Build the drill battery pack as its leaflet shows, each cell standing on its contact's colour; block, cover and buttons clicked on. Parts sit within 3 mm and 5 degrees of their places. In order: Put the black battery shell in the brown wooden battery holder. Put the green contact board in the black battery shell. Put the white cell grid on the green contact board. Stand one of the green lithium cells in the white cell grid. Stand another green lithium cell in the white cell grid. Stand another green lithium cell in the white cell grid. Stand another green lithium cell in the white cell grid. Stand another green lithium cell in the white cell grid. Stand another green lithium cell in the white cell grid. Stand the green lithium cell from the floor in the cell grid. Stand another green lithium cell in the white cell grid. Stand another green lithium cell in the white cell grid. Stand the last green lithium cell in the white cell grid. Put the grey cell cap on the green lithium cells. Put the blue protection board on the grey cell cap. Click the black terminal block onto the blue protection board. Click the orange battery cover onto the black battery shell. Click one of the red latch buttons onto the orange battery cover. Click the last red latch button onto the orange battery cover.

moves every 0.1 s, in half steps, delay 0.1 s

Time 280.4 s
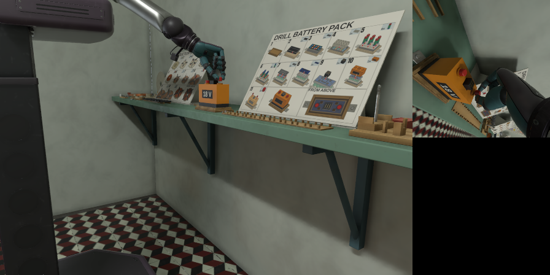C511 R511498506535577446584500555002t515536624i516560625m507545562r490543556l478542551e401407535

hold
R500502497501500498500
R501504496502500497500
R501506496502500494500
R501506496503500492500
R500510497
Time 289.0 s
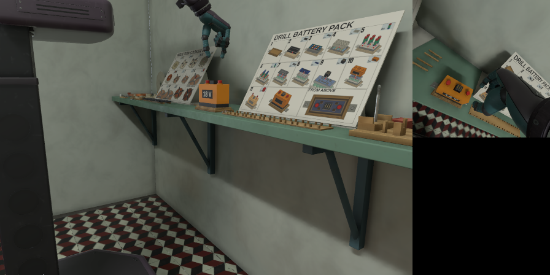C511 R507479502500600500586500551024t515520625i515574626m507543574r490540566l478539559e435356499

hold
hold
hold
hold
hold
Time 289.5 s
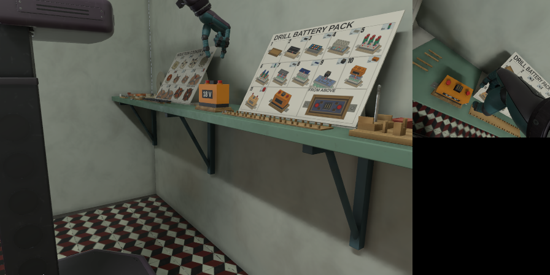C511 R507479502500600500586500551024t515520625i515574626m507543574r490540566l478539559e435356499

done
